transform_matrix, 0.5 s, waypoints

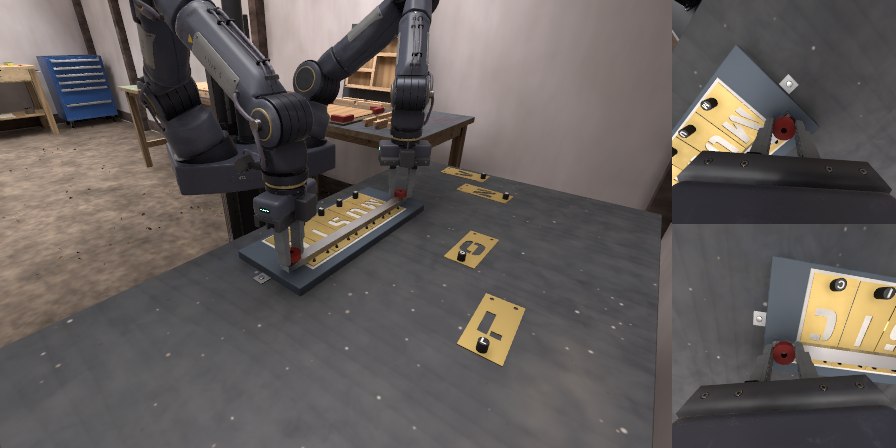R 573 -100 48, -1 0 -100, -56 83 0, 30. L 451 233 47, 0 1 -100, 49 87 1, 30. Base. Camera 1036 -268 372, -77 42 -48, 48 88 0
right matrix: -0.829 -0.559 -0.006 0.573 -0.559 0.829 0.001 -0.100 0.004 0.004 -1.000 0.048; gripper: 0.030
left matrix: -0.869 0.495 -0.002 0.451 0.495 0.869 0.009 0.233 0.006 0.007 -1.000 0.047; gripper: 0.030
base: 0.000 0.000 0.000

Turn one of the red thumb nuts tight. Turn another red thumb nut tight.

right matrix: -0.853 0.522 0.004 0.577 0.522 0.853 0.004 -0.099 -0.001 0.006 -1.000 0.048; gripper: 0.024
left matrix: 0.054 0.999 -0.003 0.452 0.999 -0.054 0.000 0.232 0.000 -0.003 -1.000 0.047; gripper: 0.024
